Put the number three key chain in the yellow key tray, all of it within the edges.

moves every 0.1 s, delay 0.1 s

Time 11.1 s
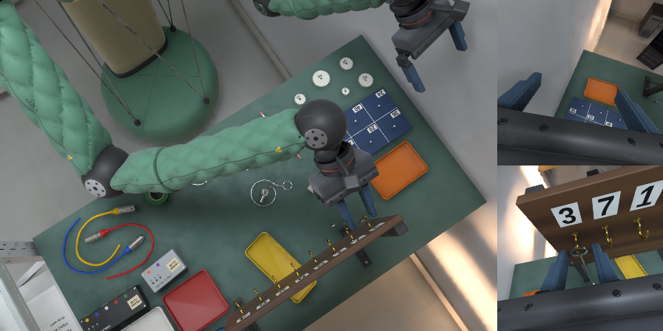C579 R557703261544557431416500446036e423733293 L601703338558565451429512431110e519767422

hold
R499499500500500500483
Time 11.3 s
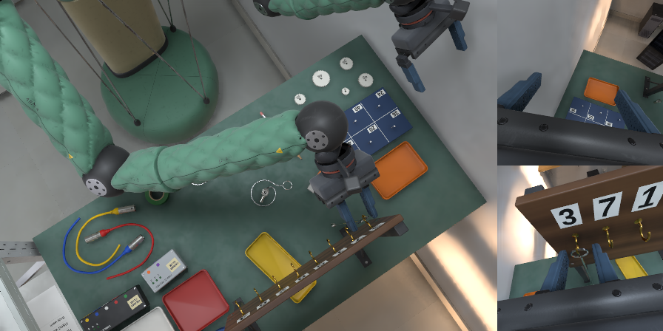C579 R557703261544557431416500446036e423733293 L601703338558565451429512431110e519767422

hold
hold
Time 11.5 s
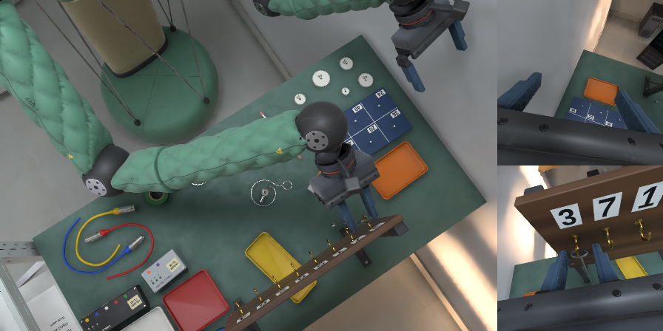C579 R557703261544557431416500446036e423733293 L601703338558565451429512431110e519767422

hold
R498498500
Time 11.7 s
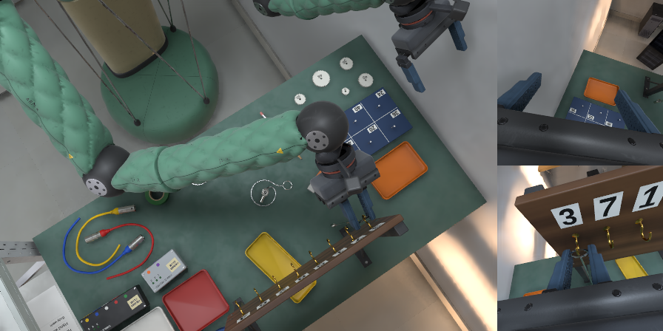C579 R557703261544557431416499446024e423733293 L601703338558565451429512431110e519767422

hold
R498498500500500500493
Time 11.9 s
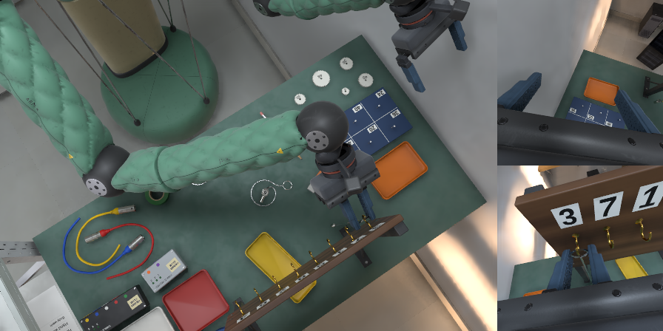C579 R557703261544557431416499446024e423733293 L601703338558565451429512431110e519767422

R498498501500500500504
hold
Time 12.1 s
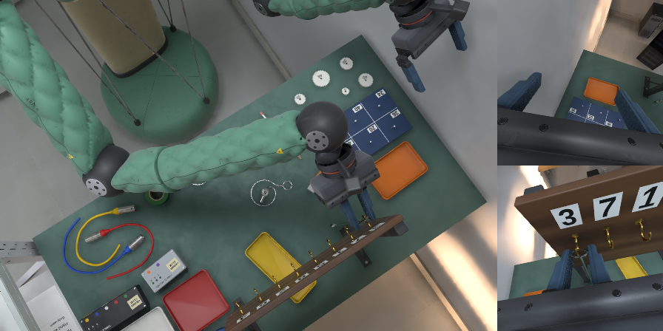C579 R557703261544557431416499446024e423733293 L601703338558565451429512431110e519767422

hold
hold
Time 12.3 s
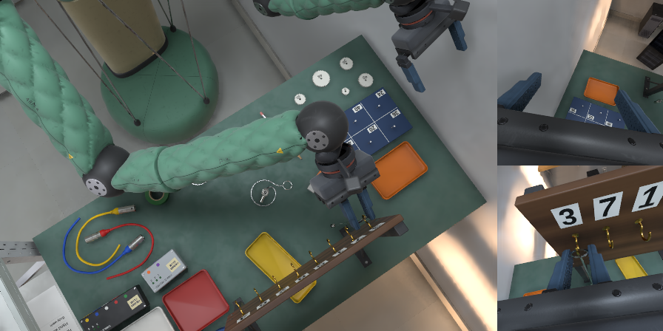C579 R557703261544557431416499446024e423733293 L601703338558565451429512431110e519767422

hold
hold
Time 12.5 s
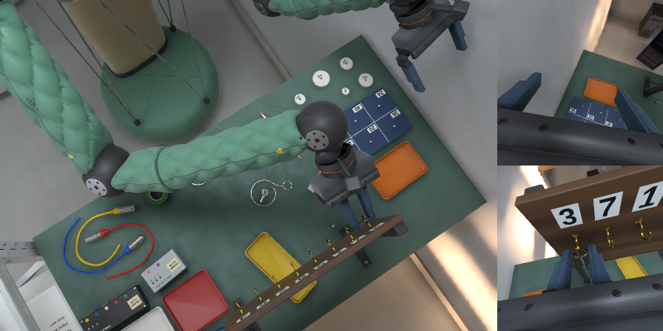C579 R557703261544557431416499446024e423733293 L601703338558565451429512431110e519767422

hold
hold
R499498500
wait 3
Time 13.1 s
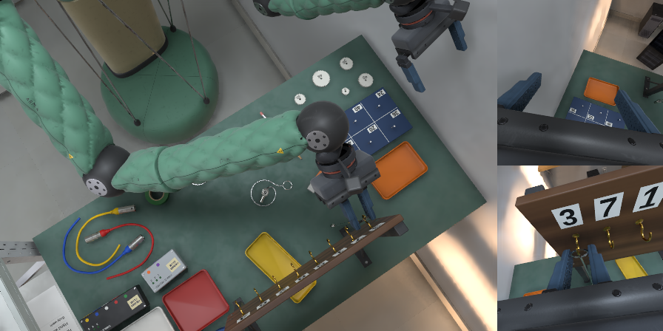C579 R557703261544557431416499446024e423733293 L601703338558565451429512431110e519767422

hold
hold
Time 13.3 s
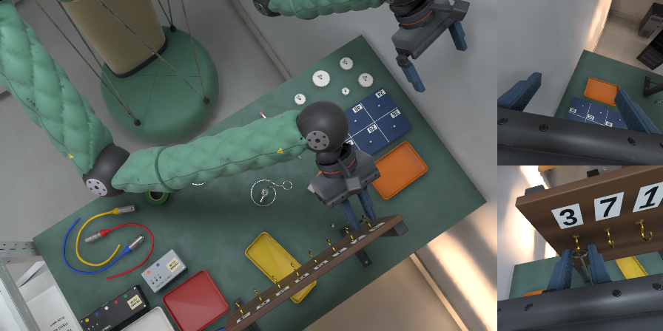C579 R557703261544557431416499446024e423733293 L601703338558565451429512431110e519767422

hold
R498494501
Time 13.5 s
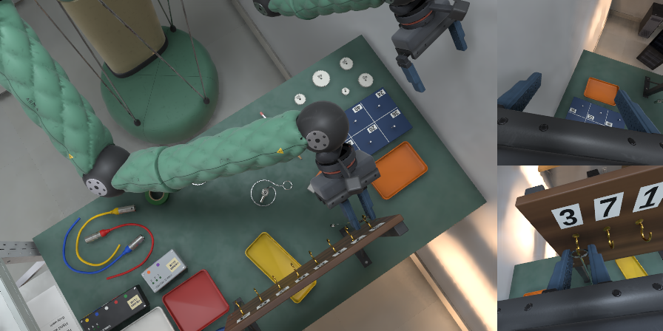C579 R557703261544557431416499446024e423733293 L601703338558565451429512431110e519767422

R498490501
R499488501
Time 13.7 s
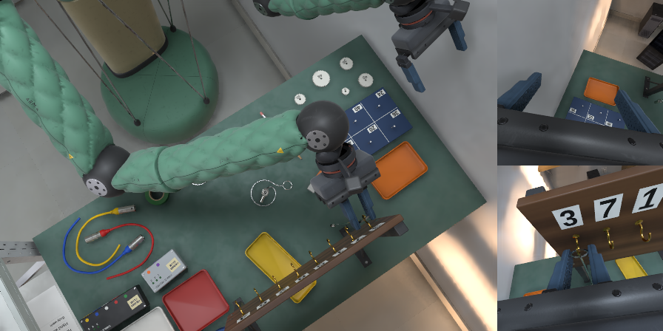C579 R557702261544557431416499446024e423733293 L601703338558565451429512431110e519767422

R499489500
R497492502
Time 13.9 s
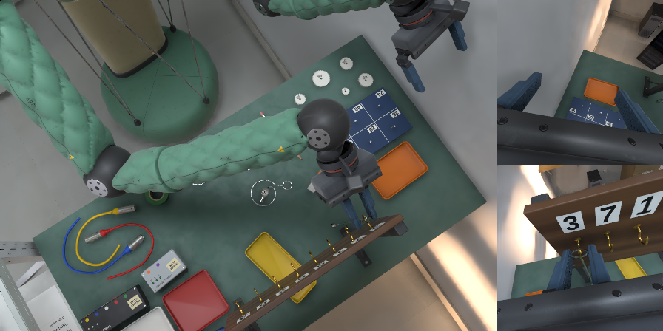C579 R557700261544557431416499446024e424732292 L601703338558565451429512431110e519767422

R496495504
R494497507
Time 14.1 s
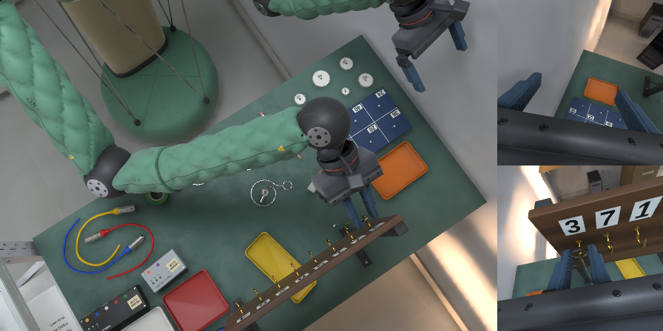C579 R557699262544557431416499446024e424731292 L601703338558565451429512431110e519767422

R492497509
R488498510
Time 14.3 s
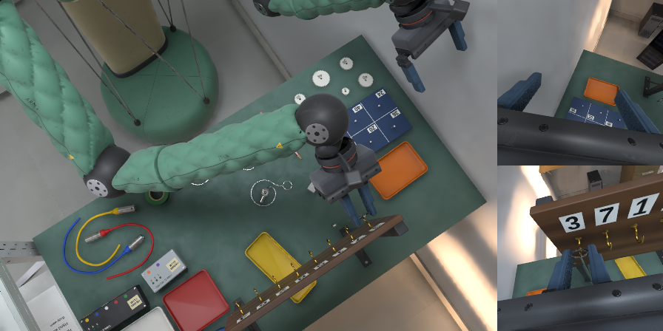C579 R556699263544557431416499446024e424731292 L601703338558565451429512431110e519767422

R485499510
R479501505
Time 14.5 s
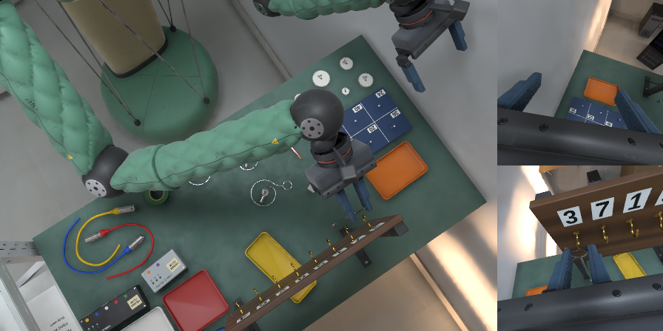C579 R554699265544557431416499446024e423732292 L601703338558565451429512431110e519767422

R474503499e482511499
R470505490
